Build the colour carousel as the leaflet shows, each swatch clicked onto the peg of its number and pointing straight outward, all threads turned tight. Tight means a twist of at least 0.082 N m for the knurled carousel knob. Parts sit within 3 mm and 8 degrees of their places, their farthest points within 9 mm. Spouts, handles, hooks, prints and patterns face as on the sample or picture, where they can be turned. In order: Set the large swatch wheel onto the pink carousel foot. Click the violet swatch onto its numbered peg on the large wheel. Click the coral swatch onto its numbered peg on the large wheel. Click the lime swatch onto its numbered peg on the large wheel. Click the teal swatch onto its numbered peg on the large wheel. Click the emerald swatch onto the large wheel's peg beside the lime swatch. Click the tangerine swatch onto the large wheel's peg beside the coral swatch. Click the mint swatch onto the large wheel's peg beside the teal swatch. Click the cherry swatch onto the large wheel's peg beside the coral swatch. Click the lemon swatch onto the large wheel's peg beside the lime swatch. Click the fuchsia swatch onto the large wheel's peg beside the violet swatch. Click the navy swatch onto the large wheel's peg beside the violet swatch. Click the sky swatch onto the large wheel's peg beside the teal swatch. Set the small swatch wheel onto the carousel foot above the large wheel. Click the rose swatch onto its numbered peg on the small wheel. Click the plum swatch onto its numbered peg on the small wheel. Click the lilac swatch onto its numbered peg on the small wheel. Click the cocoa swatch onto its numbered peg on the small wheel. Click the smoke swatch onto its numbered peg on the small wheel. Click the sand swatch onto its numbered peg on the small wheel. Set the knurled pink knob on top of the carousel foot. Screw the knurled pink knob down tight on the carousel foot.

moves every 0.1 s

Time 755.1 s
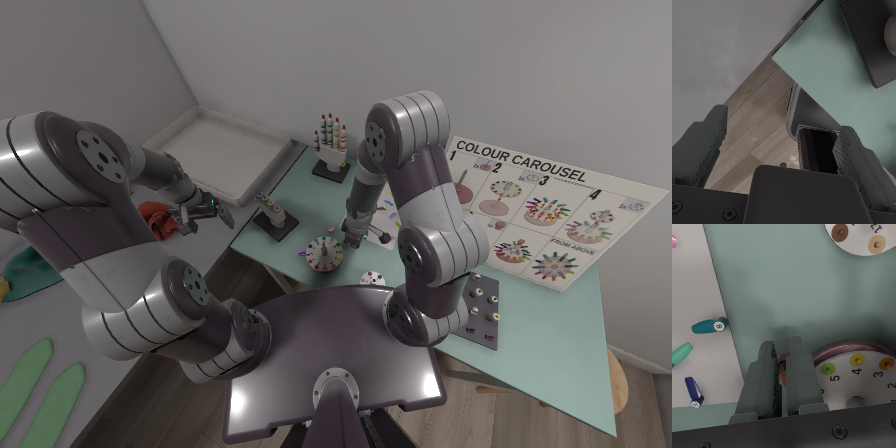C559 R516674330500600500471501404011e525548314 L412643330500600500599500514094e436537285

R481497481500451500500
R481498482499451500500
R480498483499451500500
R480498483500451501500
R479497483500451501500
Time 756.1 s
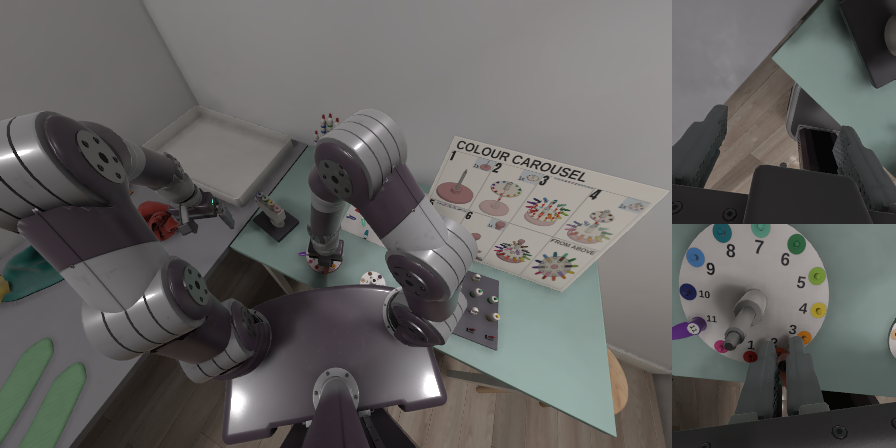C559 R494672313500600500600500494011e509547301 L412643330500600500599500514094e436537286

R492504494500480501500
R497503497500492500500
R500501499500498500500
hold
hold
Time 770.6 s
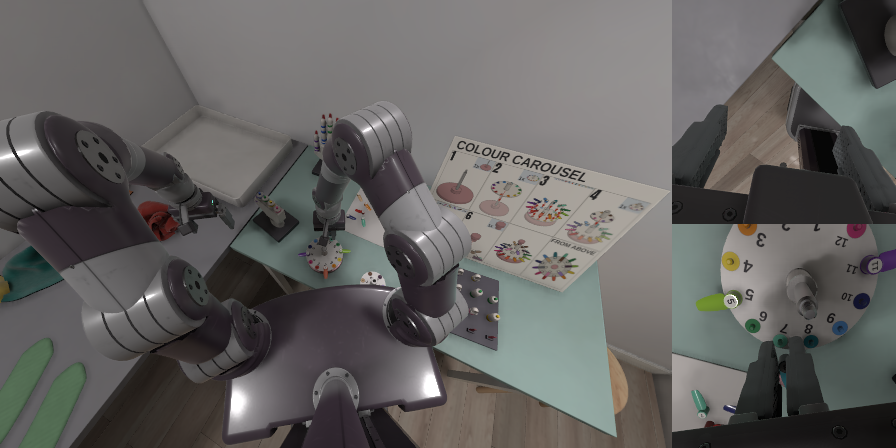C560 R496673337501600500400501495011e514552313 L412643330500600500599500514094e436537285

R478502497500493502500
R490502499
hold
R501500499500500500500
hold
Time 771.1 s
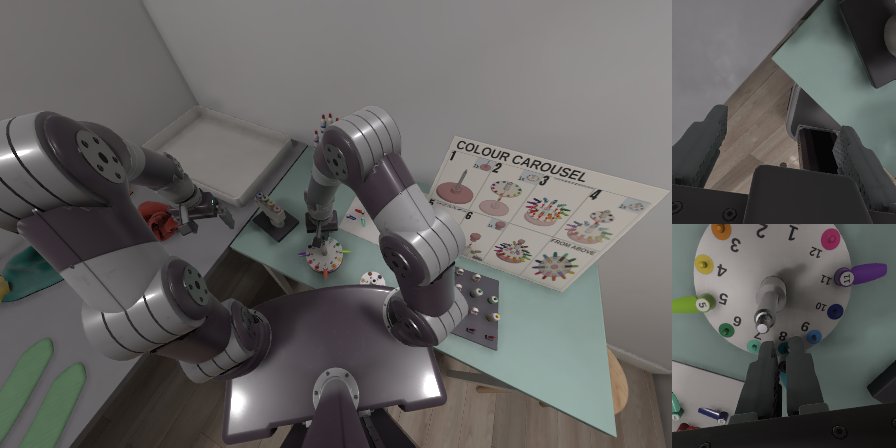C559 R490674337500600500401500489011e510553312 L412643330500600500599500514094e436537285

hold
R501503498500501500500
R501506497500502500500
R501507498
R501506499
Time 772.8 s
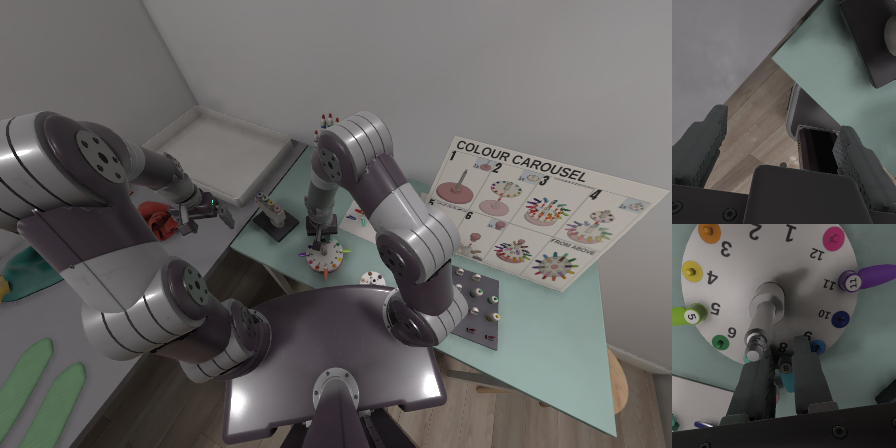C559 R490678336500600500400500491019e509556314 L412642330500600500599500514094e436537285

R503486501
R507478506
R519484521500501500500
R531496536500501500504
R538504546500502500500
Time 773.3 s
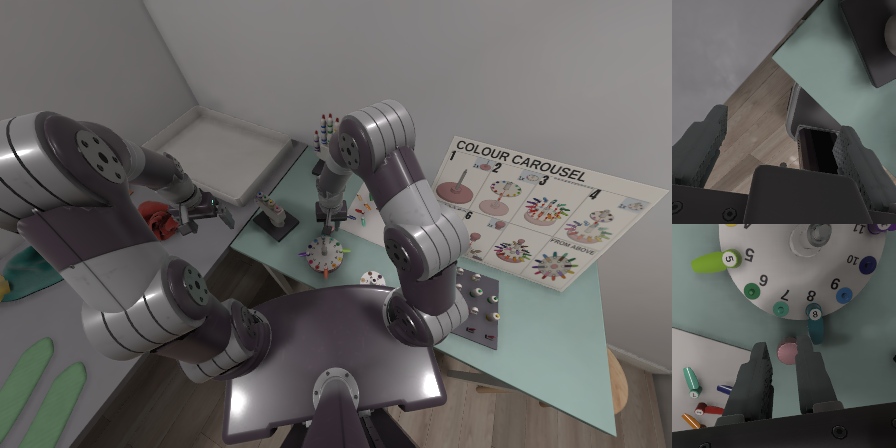C559 R499672348500600500400500492023e516553317 L412642330500600500599500514094e436537286

R541507551
R542506551501502500500
R543506551501502499500
R543506551501502499500
R543506551501502500500
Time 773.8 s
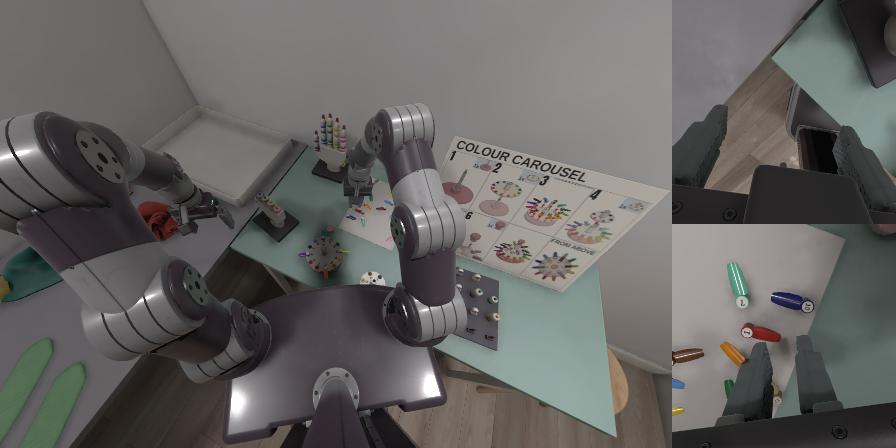C560 R521676375499600499400499496023e530563332 L412642330500600500599500514094e436537285

R542506550501502500500
R539507547501502499500
R530508536
R519508522
R508505509
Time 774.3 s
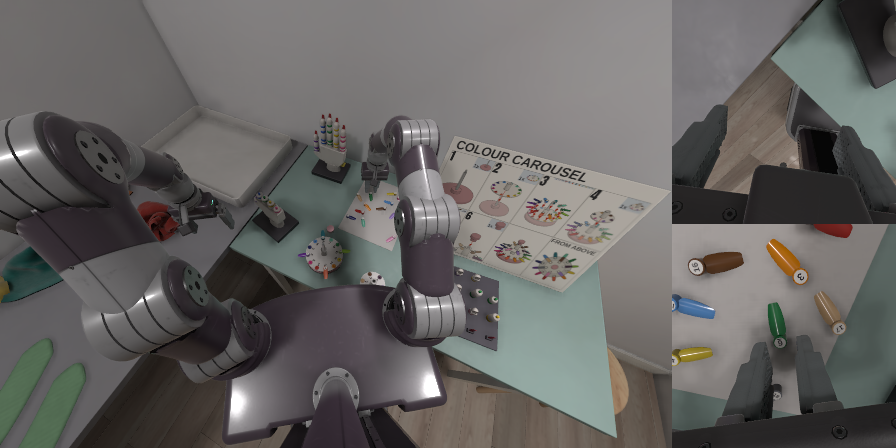C560 R536681394500600499400500498023e540576341 L412642329500600500599500514094e435537284

R502502502
hold
hold
hold
hold
R501503499
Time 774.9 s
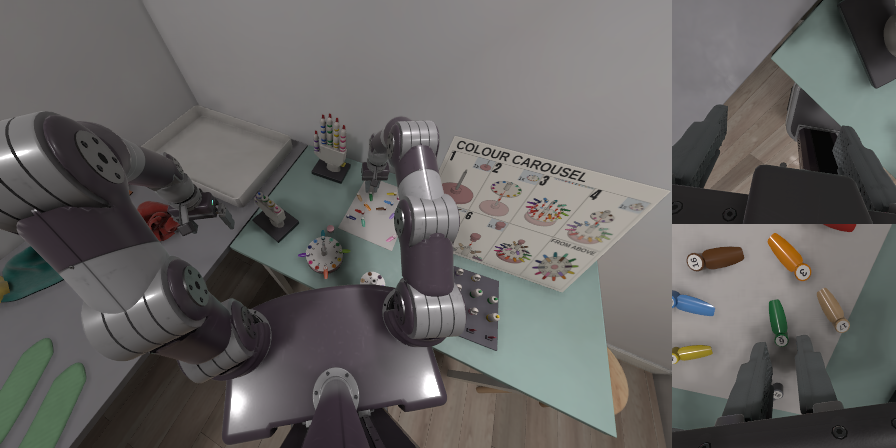C560 R536681395500600500400500498023e540577342 L412642329500600500599500514094e435537285

R501507499
R500509499
R500508499
R500504499
R500501499
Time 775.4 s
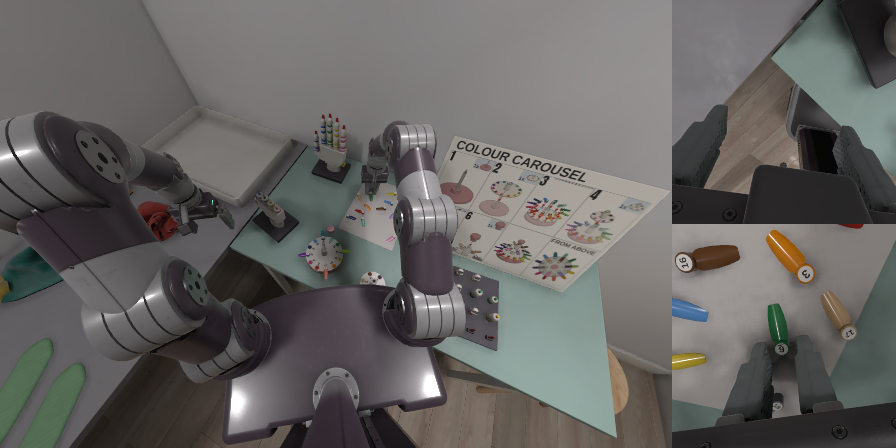C560 R536685395500600500400500498023e540580343 L412642329500600500599500514094e435537285

R500500499501500500477
hold
R501499499500500500500
hold
R500499499
hold
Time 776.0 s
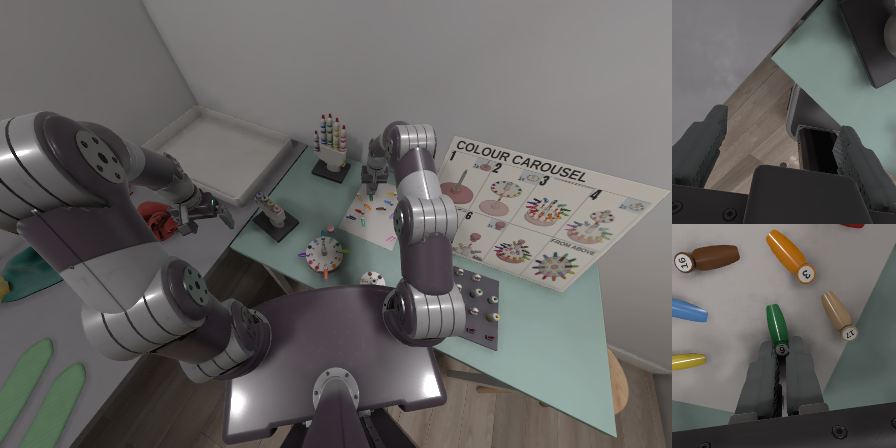C560 R536685395500600500400500498011e540580343 L412642329500600500599500514094e435537285

hold
hold
R499490496500498500500
R497483492500493500500
R489484480500481500500
R482490467500468500500
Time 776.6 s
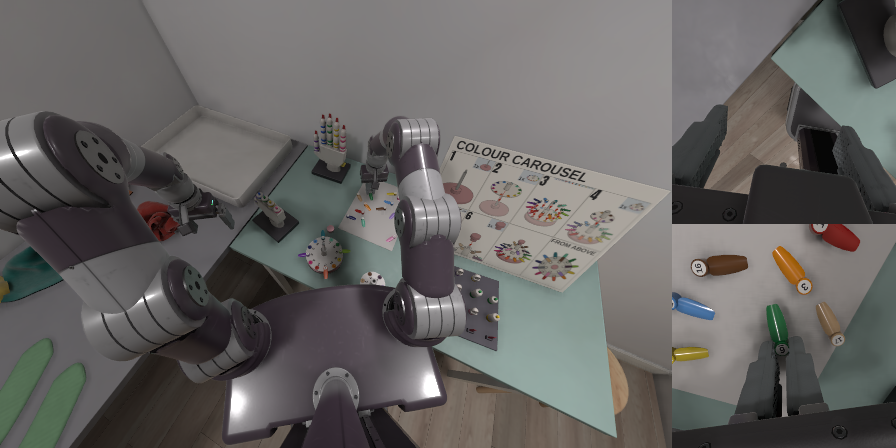C560 R534680391500600500401500484011e539574340 L412642329500600500599500514094e435537285

R476493457500459500500
R474493453499455500500
R473493451499453500500
R473493451499453500500
R473493452499453500500
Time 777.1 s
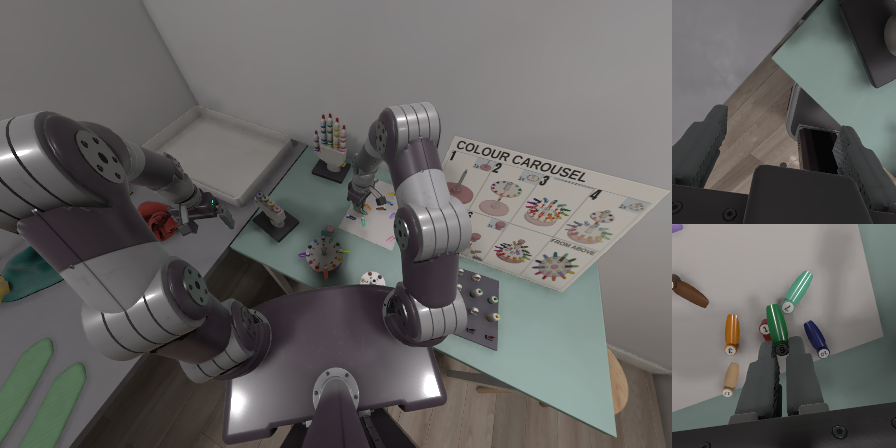C560 R520677367500600501444501417011e530560329 L412643330500600500599500514094e435537285

R473493451499453500500
R473494451499452500500
R473494451499453500500e480484480 Le500501500
R473495452499454501500
R475496456499457501500
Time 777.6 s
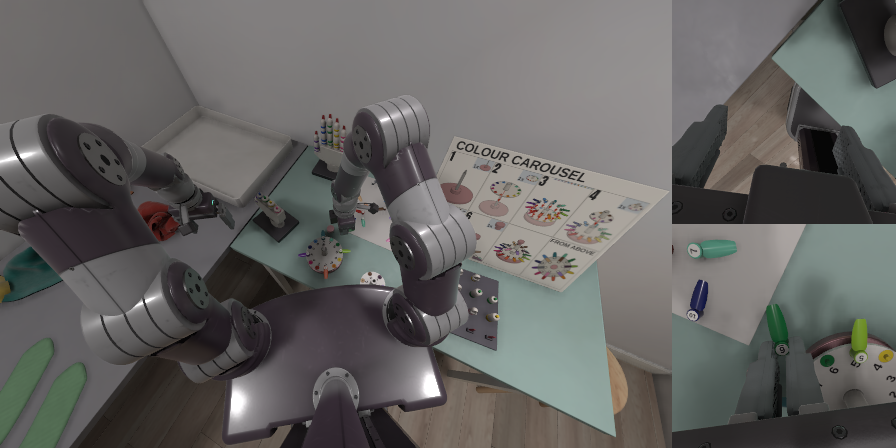C559 R506674341500600501528500404011e520551316 L412643330500600500599500514094e436538285

R483500468499469500500
R490503481499482500500
R496502491500492501500
R500500497500497501500
hold
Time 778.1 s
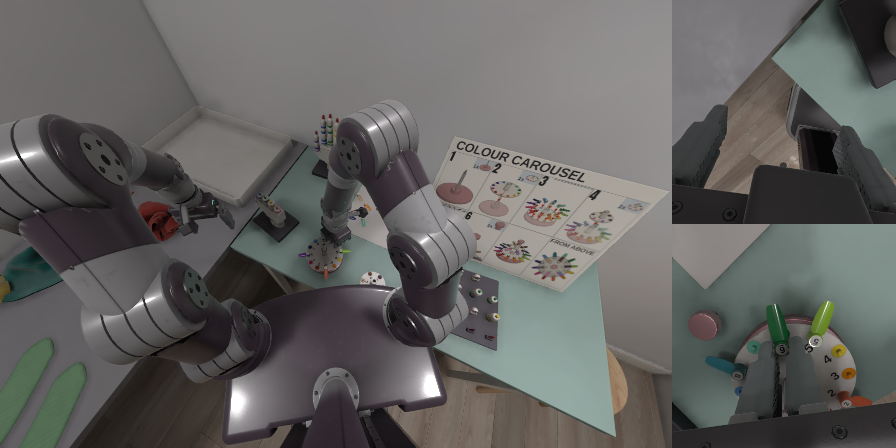C559 R501674331500600500558500418011e515550312 L412643330500600500599500514094e436538285

hold
hold
R500503499500502500500
R500506499500503500500
R500507500
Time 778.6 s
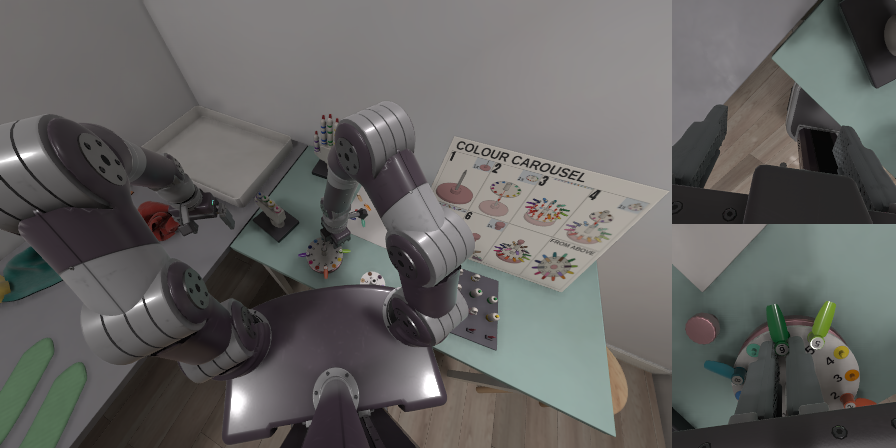C559 R501676332500600500555500417011e515552313 L412643330500600500599500514094e436538285

R501506499
R501506499
R501505499
R500504499
R501503499
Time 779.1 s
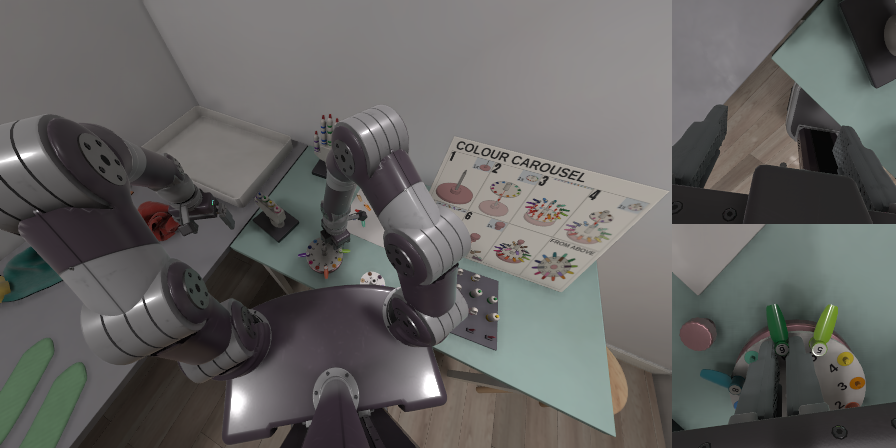C559 R501678332500600500555500417011e513554315 L412643330500600500599500514094e436538285

hold
hold
R501501498500502500500
R501499498500503500510
R501499498500502500508
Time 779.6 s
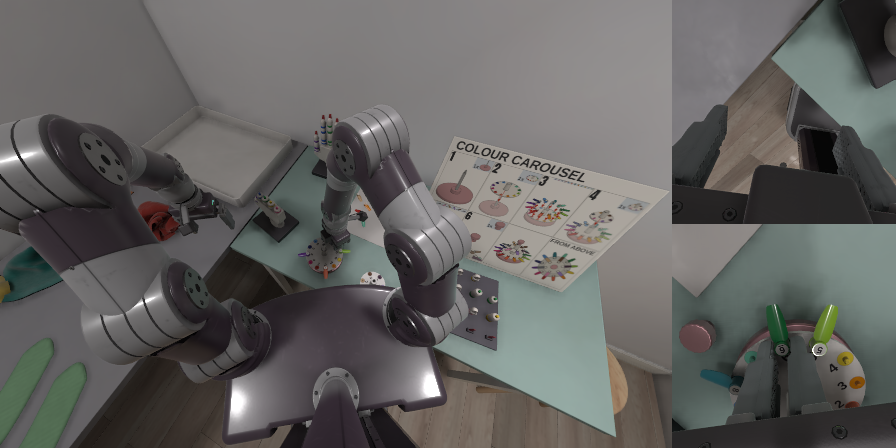C560 R501678331500600500553500415021e514554314 L412643330500600500599500514094e436538285

hold
hold
R501497499
R502487501500502500500
R505478507500507500500
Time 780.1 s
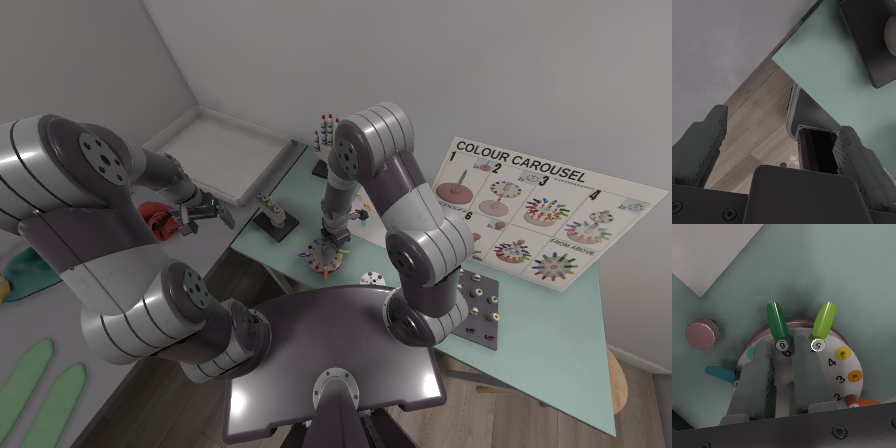C560 R501675332500600500551500414019e515552313 L412643330500600500599500514094e436537285

R514485522500520500500
R523497537500533500504
R529505548500542500500
R532507554500547500500
R533508555500549499500
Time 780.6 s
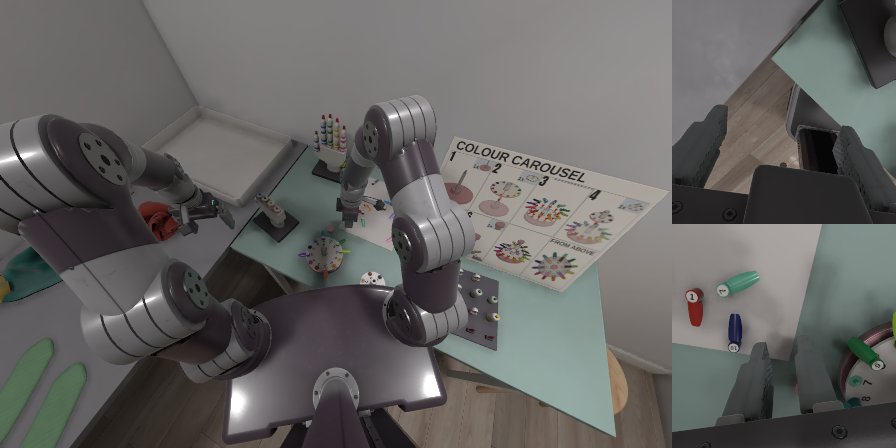C560 R514675355499600499484499401023e525554322 L412643330500600500599500514094e436538285

R533508554501549499500
R532508554501549499500
R530508551501545499500
R523509537501533500500
R514509522501520500500
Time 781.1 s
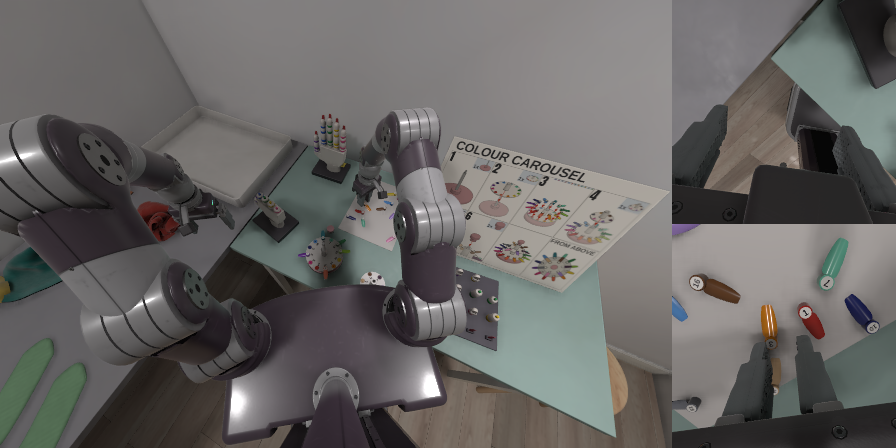C560 R528680379499600499421499439023e535567335 L412643329500600500599500514094e435537284

R506506510501510499500
R502502502
hold
R500499499501500500500
hold
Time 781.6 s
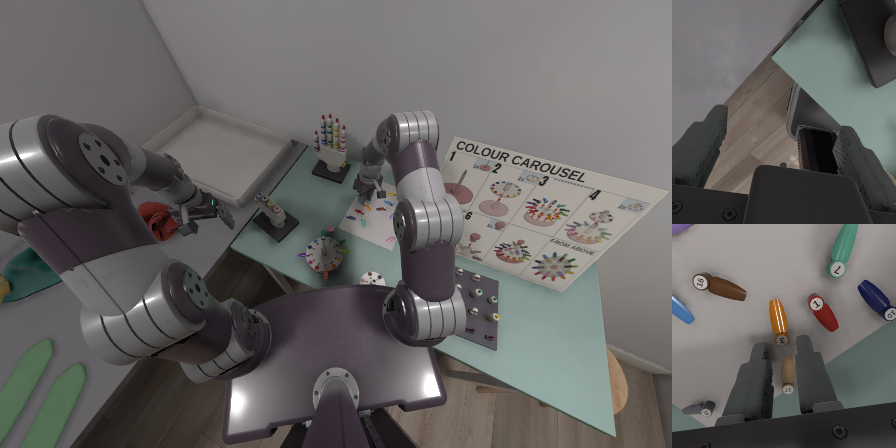C560 R529681381500600500417500444023e536569337 L412643330500600500599500514094e436537285

hold
R500503499
R500507499
R500508499
R500508499
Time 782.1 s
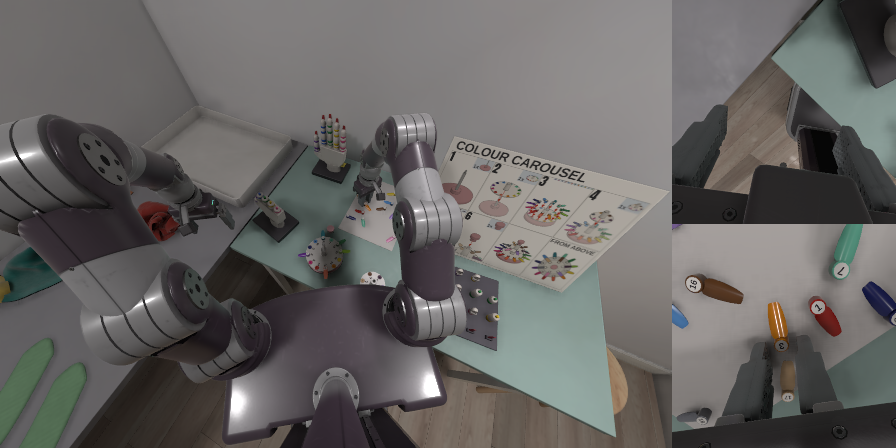C560 R529684381500600500418500443023e535571338 L412643330500600500599500514094e436537285

hold
R501501499
hold
R500499499500500500477
R500499499
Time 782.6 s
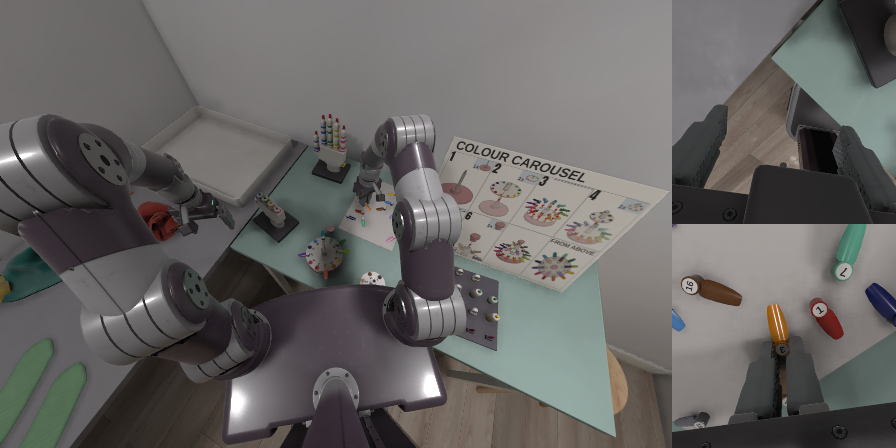C560 R529685381500600500418500443011e535572338 L412643330500600500599500514094e436537285

hold
hold
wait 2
R500485497
R497473492
R489476476
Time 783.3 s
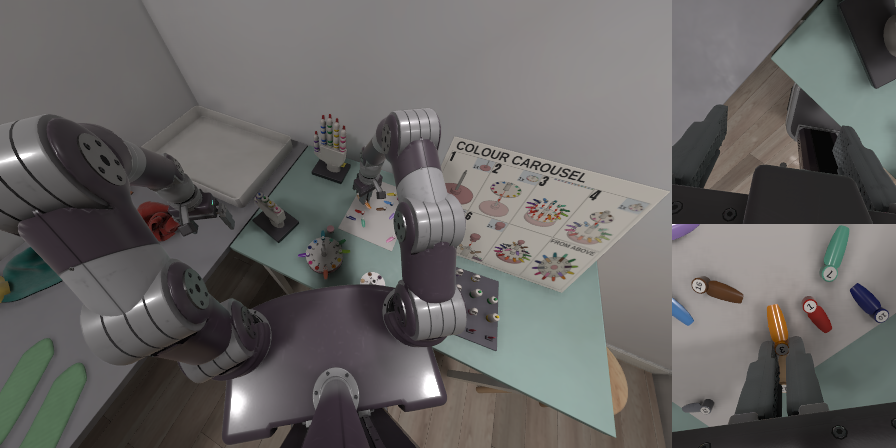C560 R528680380500600500418500443011e535567336 L412643329500600500599500514094e435537284

R482486459
R476492448
R473495442
R472496439
R472495439
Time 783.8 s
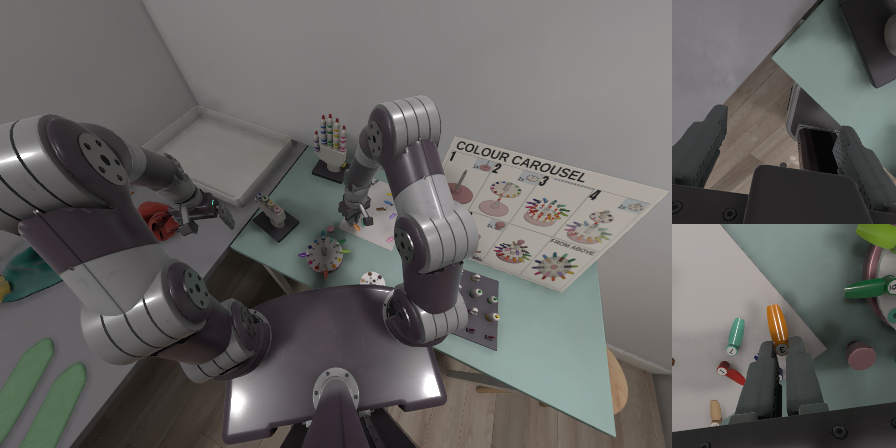C560 R514674350501600501418501443011e527554322 L412643330500600500599500514094e436537285

R472495440
R472496438
R473496439
R475497443
R481501457
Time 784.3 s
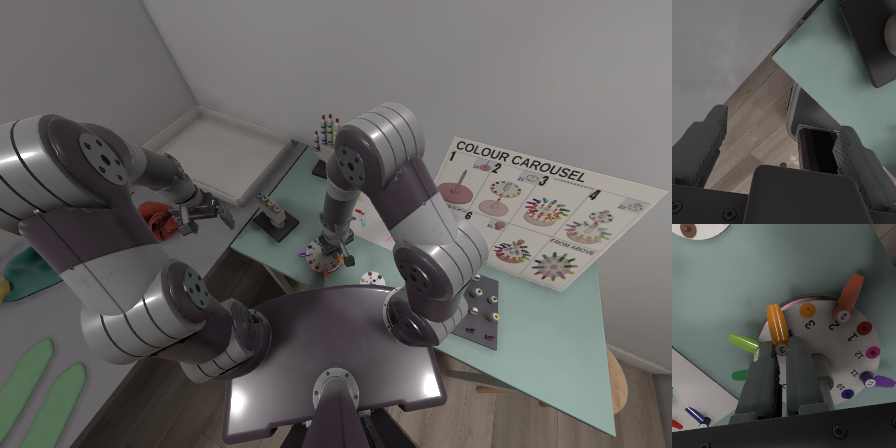C559 R501672319501600501418501443011e515547306 L412643330500600500599500514094e436538285

R489504474
R495503488
hold
hold
hold
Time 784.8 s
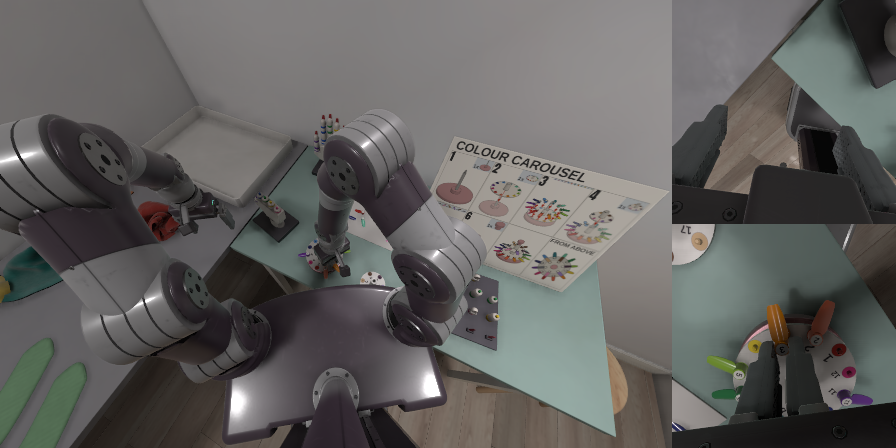C559 R498673315500600500418500443011e511548302 L412643330500600500599500514094e436538285

R500500499
hold
hold
hold
R501503499500499500500
R501506498
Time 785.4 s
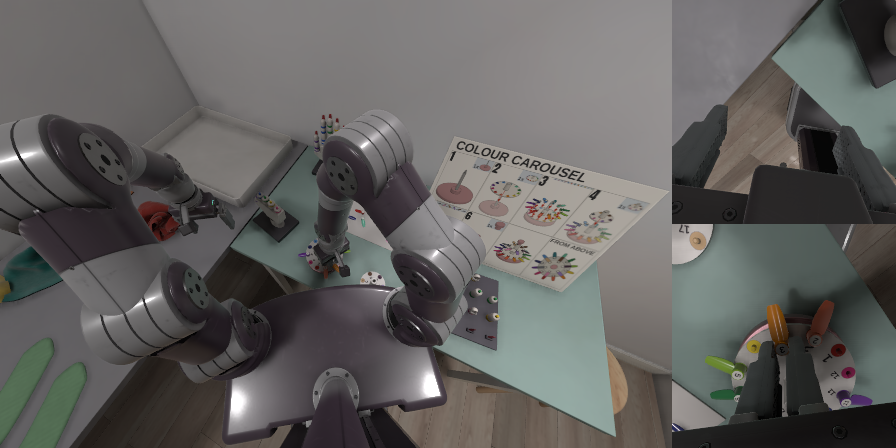C559 R498674315500600500418500443011e511549303 L412643330500600500599500514094e436538285

R501507499
R501507499
R501506499
R501505500
R501504499
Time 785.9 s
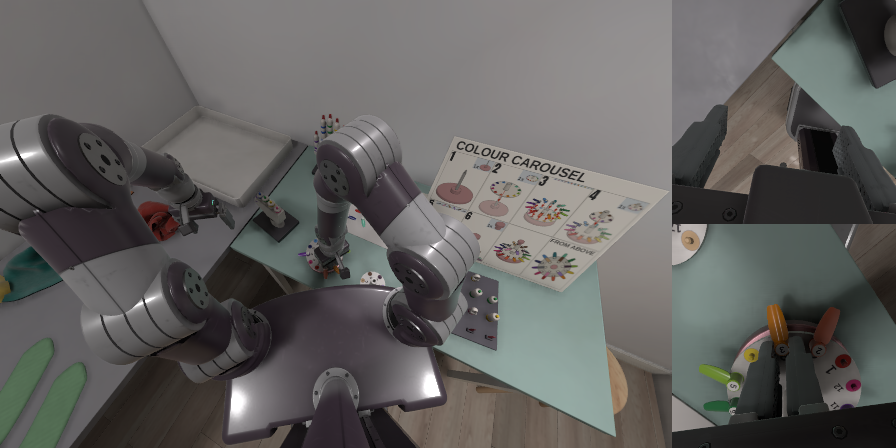C559 R498678315500600500418500443011e509552305 L412643330500600500599500514094e436538285

R501503499
hold
hold
R500501499500501500500
R500499499500502500510
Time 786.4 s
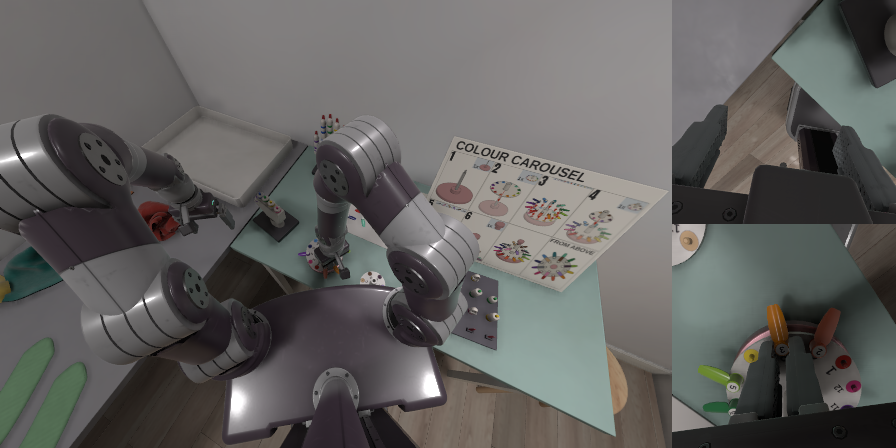C559 R498678315500600500418500443011e509552305 L412643330500600500599500514094e436538286

R500498499500502500508
hold
hold
R501498499
R503488501
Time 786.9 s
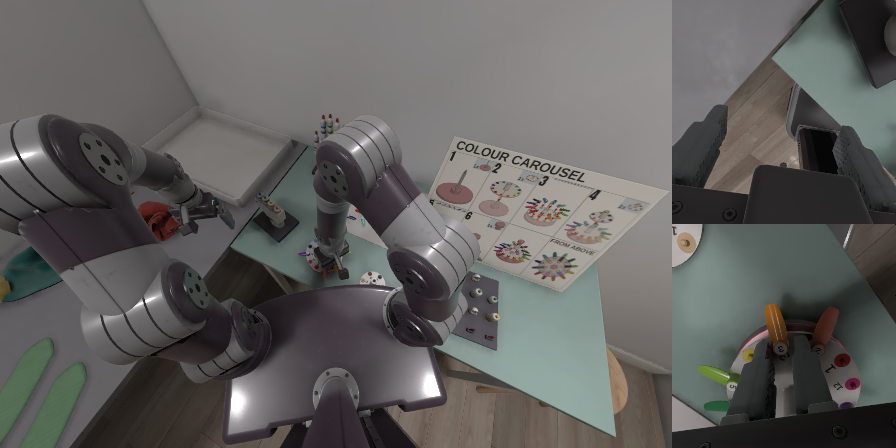C559 R498678314500600500417500445019e509551305 L412643330500600500599500514094e436538285

R506479506500502500500
R514485522500507500500
R523497537500511500504
R528505549500513500500
R531508553500514500500
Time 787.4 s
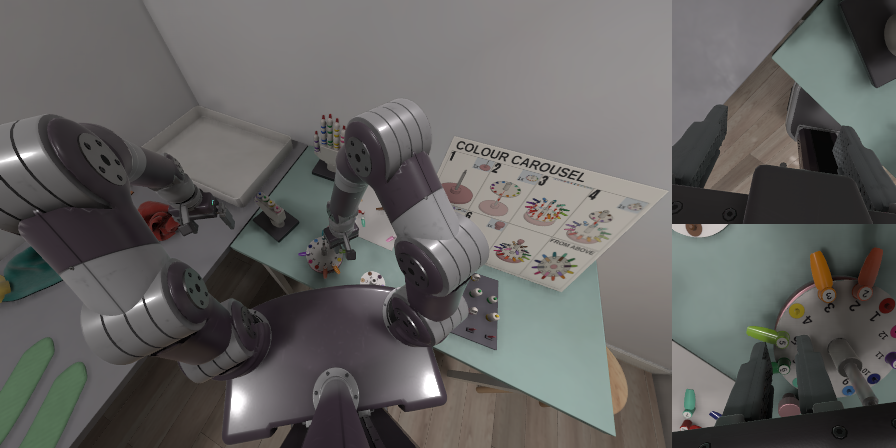C559 R506673330500600499410499457023e519549311 L412643330500600500599500514094e436538285

R533509554501515500500
R534508555501515499500
R533508554501515499500
R531509551501515499500
R523510537501511499500
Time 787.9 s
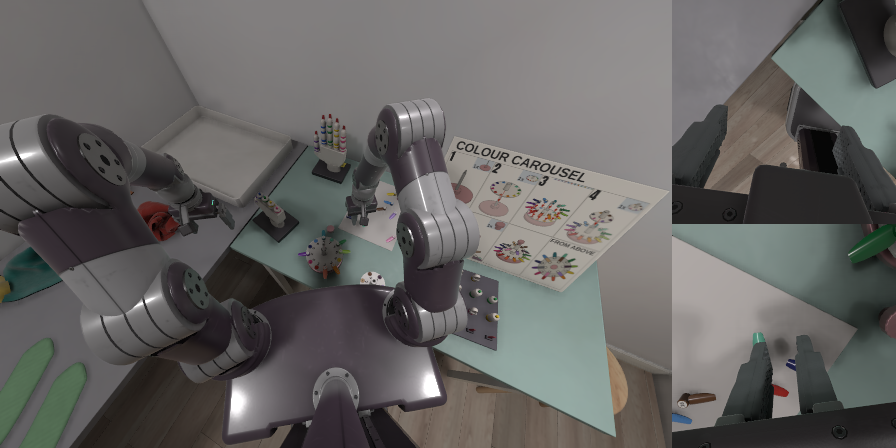C560 R522678358499600499401499483023e531558327 L412643330500600500599500514094e435537285

R514509523501506499500
R506505509
R502501502502501500500
hold
hold
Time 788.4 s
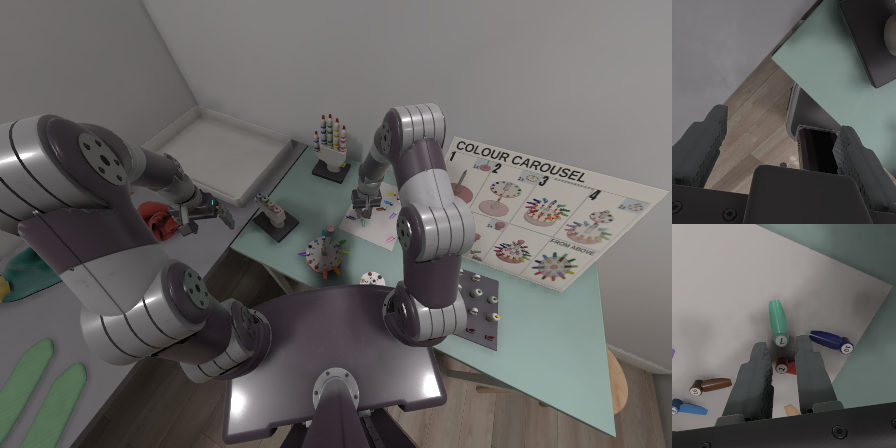C559 R526681364500600500401500489023e533562330 L412643330500600500599500514094e436537285

hold
R501500500
hold
R500502499
R500506499
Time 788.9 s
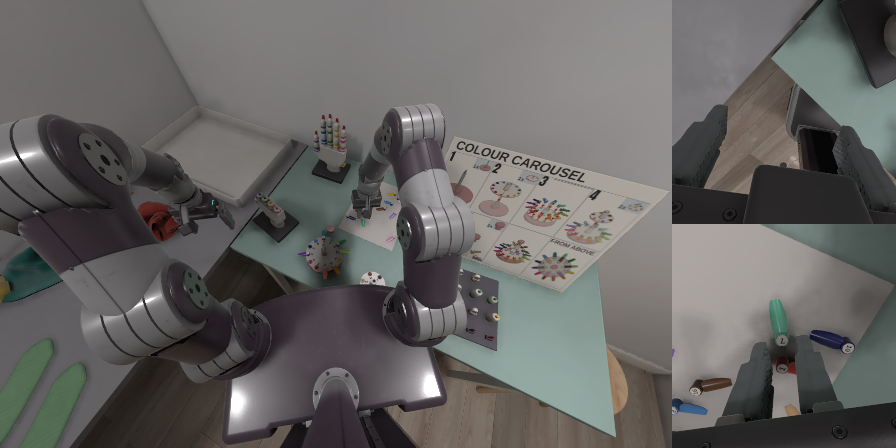C560 R526681364500600500401500489023e533562330 L412643330500600500599500514094e435537285

R501508499
R501509499
R500507499
R500503499
R500500499500500500500
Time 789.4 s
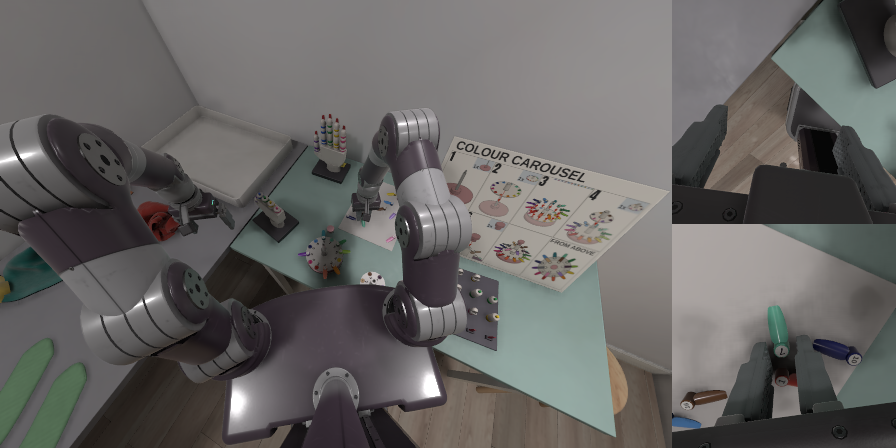C560 R526685364500600500401500489023e533565332 L412643330500600500599500514094e436537285

R501499499500500500477
hold
hold
hold
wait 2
R499491498500498500500
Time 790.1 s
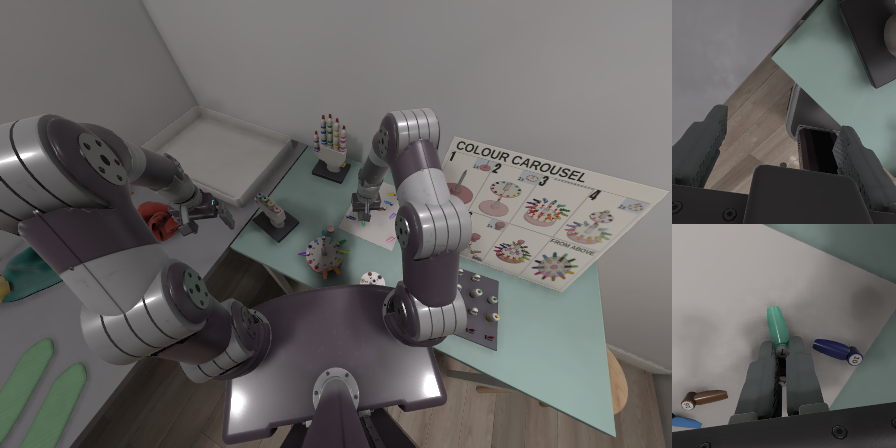C560 R526685364500600500401500489011e533565332 L412643330500600500599500514094e436537285

R497483496500493500500
R492485491500480500500
R487491486500467500500
R483494483500459500500
R481494482500454500500
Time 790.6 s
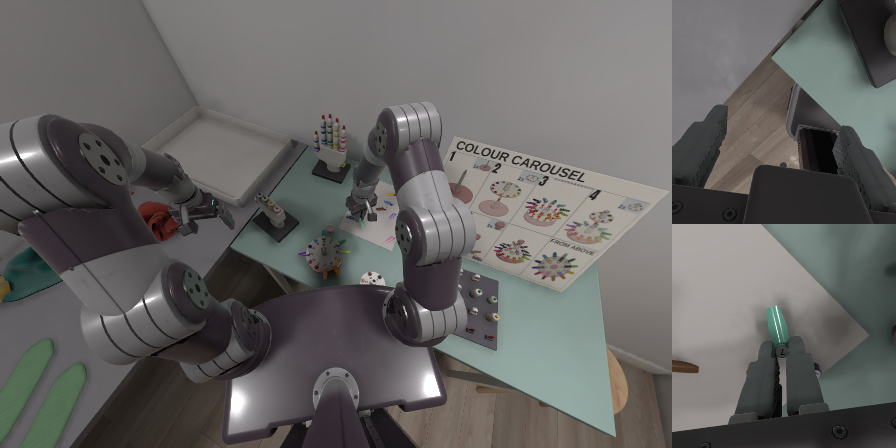C560 R522679360500600500411500454011e530559327 L412643330500600500599500514094e435537285

R481494481500453500500
R481494481500452500500
R481494481499452500500e487492493 Le500501500
R481494481499452500500
R481495481500452500500
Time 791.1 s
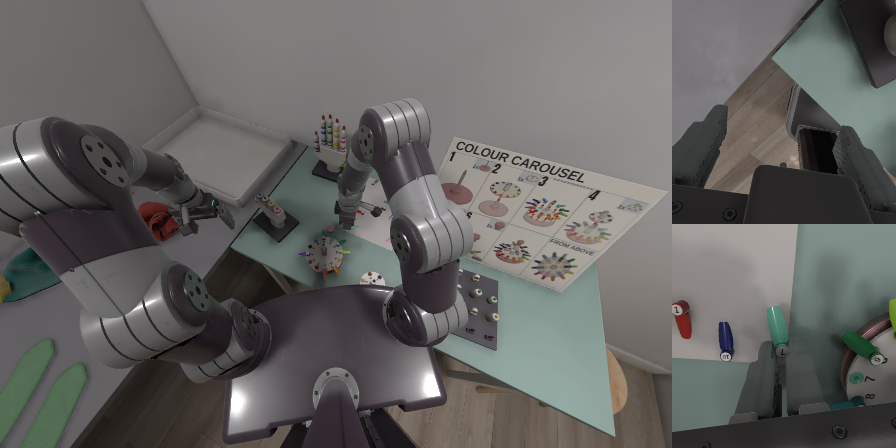C559 R510677349500600500490500401011e522555322 L412643330500600500599500514094e436538285

R481494481500453501500
R481494481500452501500
R482494480500452500500
R482495481500453500500
R483497483499457500500
